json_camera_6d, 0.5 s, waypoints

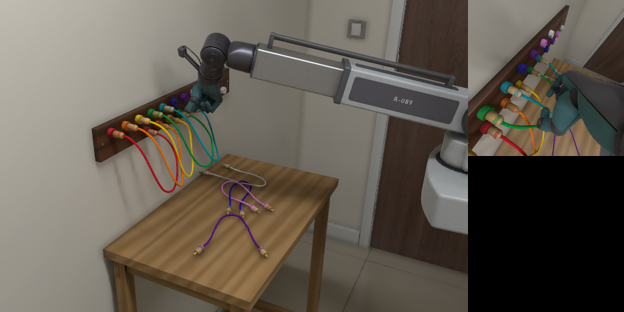R -124 -119 1389, -52 82 25, 34 -7 94, 6, tips 14 29 104, 19 66 104, 7 33 75, -8 29 68, -17 30 59. Base. Camera 784, 1 -91 -42
{"arm": {"position": [-0.124, -0.119, 1.389], "rotation": [-0.787, -0.570, 0.238, 0.337, -0.075, 0.938], "gripper": 0.006, "thumb": [0.014, 0.029, 0.104], "index": [0.019, 0.066, 0.104], "middle": [0.007, 0.033, 0.075], "ring": [-0.008, 0.029, 0.068], "little": [-0.017, 0.030, 0.059]}, "base": [0.000, 0.000, 0.000]}

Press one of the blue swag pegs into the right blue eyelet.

{"arm": {"position": [-0.028, -0.061, 1.408], "rotation": [-0.906, -0.376, -0.194, -0.152, -0.139, 0.979], "gripper": 0.011, "thumb": [0.017, 0.026, 0.104], "index": [0.018, 0.069, 0.105], "middle": [0.006, 0.036, 0.085], "ring": [-0.009, 0.031, 0.077], "little": [-0.017, 0.031, 0.070]}, "base": [0.000, 0.000, 0.000]}
